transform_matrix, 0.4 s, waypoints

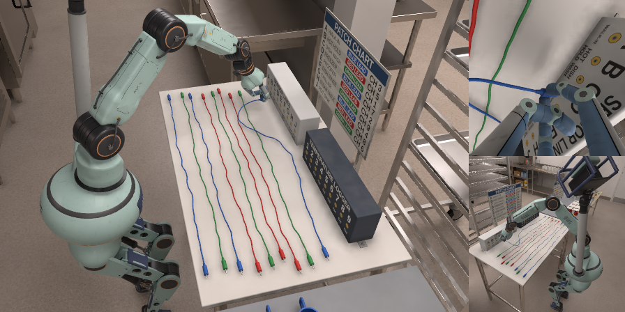R 573 262 64, 43 0 -90, 90 0 43, 17, tips 0 28 100, 11 1 144, -10 2 143. Base. Camera 131 -1050 1037, 18 71 -68, 97 -24 0
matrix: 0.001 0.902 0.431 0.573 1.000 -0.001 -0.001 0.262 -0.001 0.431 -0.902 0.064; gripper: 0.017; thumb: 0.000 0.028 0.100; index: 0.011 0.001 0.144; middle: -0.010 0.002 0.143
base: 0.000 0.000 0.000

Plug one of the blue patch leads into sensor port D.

matrix: -0.002 0.901 0.434 0.573 1.000 0.002 0.000 0.262 0.000 0.434 -0.901 0.065; gripper: 0.002; index: -0.008 -0.001 0.133; middle: 0.008 0.001 0.133
